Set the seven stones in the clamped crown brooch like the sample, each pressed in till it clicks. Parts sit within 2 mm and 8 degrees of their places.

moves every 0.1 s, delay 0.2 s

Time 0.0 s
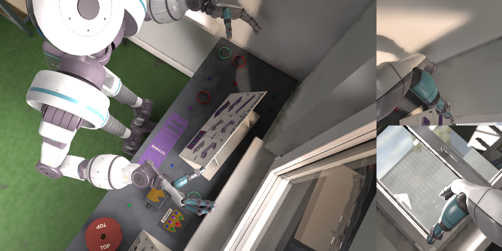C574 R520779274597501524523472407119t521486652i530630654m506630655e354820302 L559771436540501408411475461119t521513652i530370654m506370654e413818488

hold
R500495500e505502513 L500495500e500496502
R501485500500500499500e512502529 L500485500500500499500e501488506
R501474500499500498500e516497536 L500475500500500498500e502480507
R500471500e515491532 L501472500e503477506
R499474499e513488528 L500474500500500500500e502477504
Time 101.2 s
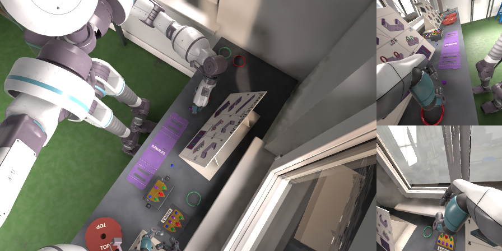C574 R485778231537571560585500448012t524535633i526581635m509554593e396641227 L509846381476597503513500599012t525465633i526419635m509446593e454805486

hold
L493504493
L488509487500499500500
L488515487
L492517492500499499500
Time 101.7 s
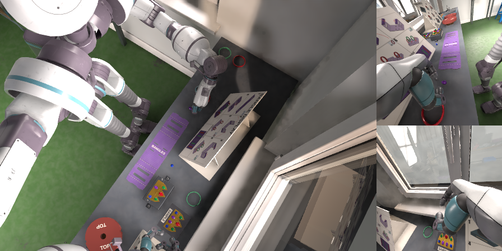C574 R485778231537571560585500448012t524535633i526581635m509554593e396641227 L507847380476597503513500599012t525465633i526419635m509446593e453806485

L495517496
L498514499
L500508500
hold
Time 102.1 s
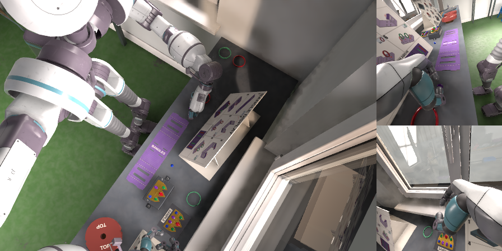C574 R485778231537571560585500448012t524535633i526581635m509554593e396641227 L504853376476597503512500599012t525465633i526419635m509446593e450808484

hold
hold
Lt499499500
Lt499499501
hold
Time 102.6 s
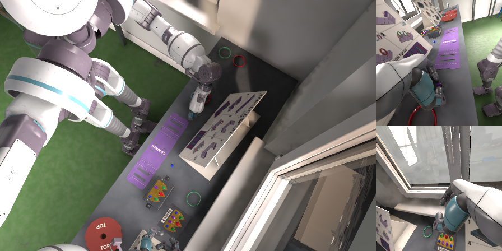C574 R485778231537571560585500448012t524535633i526581635m509554593e396641227 L504854376476597503512500599012t525465633i526419635m509446593e450808483

Lt499499501
L501501500i500502500
L501499501t500496500i501505500
L501496501
Li501505500
Li500505500
Lt499499500i500505500
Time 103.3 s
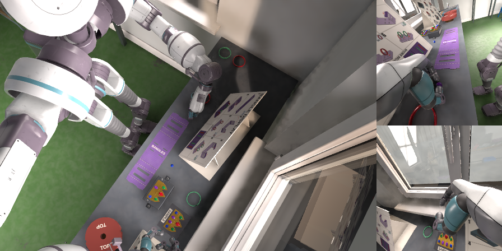C574 R485778231537571560585500448012t524535633i526581635m509554593e396641227 L504853377476597503512500599006t525461633i527423635m509446593e450807484

Lt499497500i500505500
Lt500496500i501505500
Lt500496500i500505500
Lt500496500i500505500
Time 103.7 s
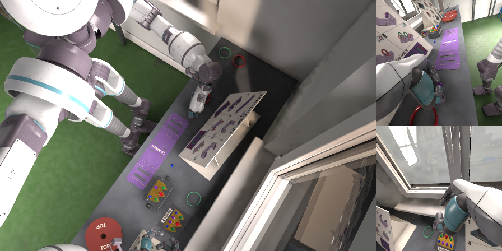C574 R485778231537571560585500448012t524535633i526581635m509554593e396641227 L504853377476597503512500599002t524460633i527429635m509446593e450807484

Lt500499499i500502499
Lt501496497i501503497m500500497
Lt501494497i501505496m500501496
hold
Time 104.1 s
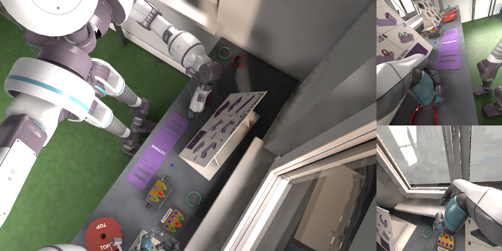C574 R485778231537571560585500448012t524535633i526581635m509554593e396641227 L504853377476597503512500599000t524458634i527431636m509446593e450807484

Li501506497m500500496
Lm500500496
Lm500500496
L500499500i501505498m500500496
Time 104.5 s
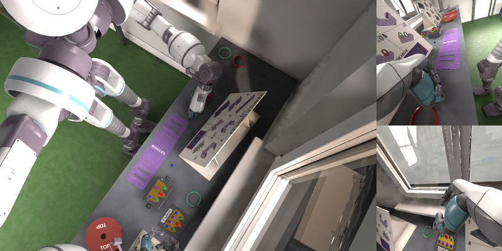C574 R485778231537571560585500448012t524535633i526581635m509554593e396641227 L504853377476597503512500599000t524457633i527431635m509447588e450807484

L499492497t500495498m500500496
L497484492t500496498i501504498m500500496e502503494
L493479481m500499498
L488479469500501500500t500497498i501503498m500498499
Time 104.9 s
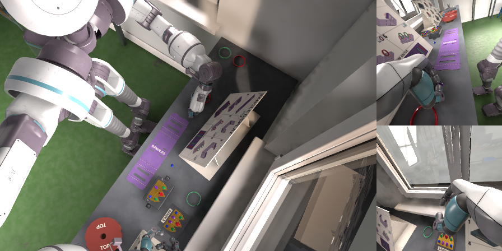C574 R485778231537571560585500448012t524535633i526581635m509554593e396641227 L504852376476597503512500599000t524457633i527431636m509446583e450807484

L485480459500502500500m500499501
L482481453500502501500t500497499i500503499e508512464
L481484450500502501500m500500502e507512459
L481486449500502500500i500502499m500500502e506511458
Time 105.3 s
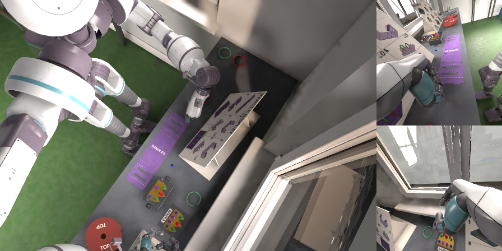C574 R485778231537571560585500448012t524535633i526581635m509554593e396641227 L500843365477597503513500599000t524458633i528431635m509445581e453811476

L481488449m500500502e505510458
L481490449500502500500t500498499e504509457
L480491449
L481492448499502500500m500500501e513502463
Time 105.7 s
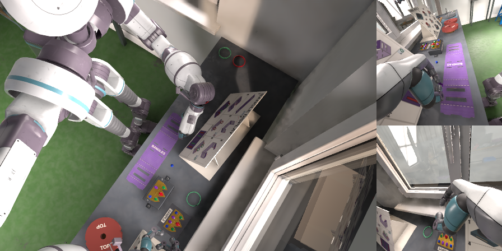C574 R485778231537571560585500448012t524535633i526581635m509554593e396641227 L492837343476597504515500599000t524457633i527431636m509445583e456815458

L481494448e530494473
L482495448499501500500e545488479
L482497449499502500500e539488473
L481499450e518494463
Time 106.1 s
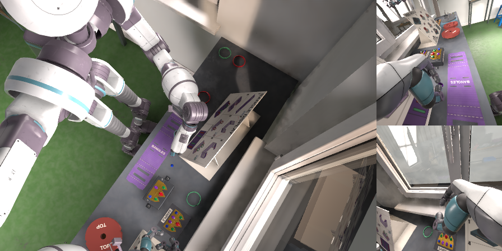C574 R484778231537571560585500448012t524535633i526581635m509554593e396641227 L483833319476597505518499598000t524457633i527431636m509445584e469814440

L481499448499502500500e503498455
L480500447499502500500
L480502447499502500500
L482504449499503500500
